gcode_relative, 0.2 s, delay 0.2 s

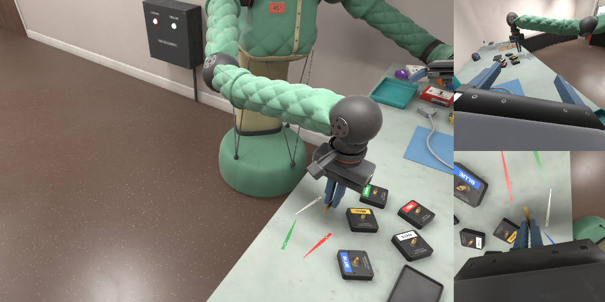R 1055 -163 50, -2 2 -100, -77 -64 0, 6. L 736 267 148, 45 -89 -7, -84 -39 -36, 110. Camera 1500 -470 570, -77 13 -62, 16 99 0

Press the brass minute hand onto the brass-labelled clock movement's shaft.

T1 G91 G1 X0.0 Y-0.1 Z0.0 A0.0 B0.0 C0.0 S8.0
